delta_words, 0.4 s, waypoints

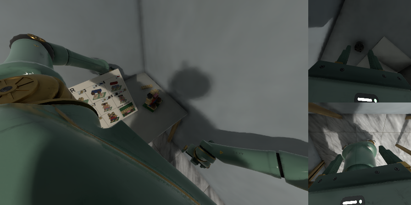R 223 677 84, 0 100 0, 77 0 -64, 110. L -314 579 522, 0 100 0, 85 0 -52, 51. Base. Head 40 54. Camera 1387, 0 81 58, 100 0 0

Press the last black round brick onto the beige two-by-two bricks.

R right 0 L left 1 down 29 tipaway 0 B500500500 E500500
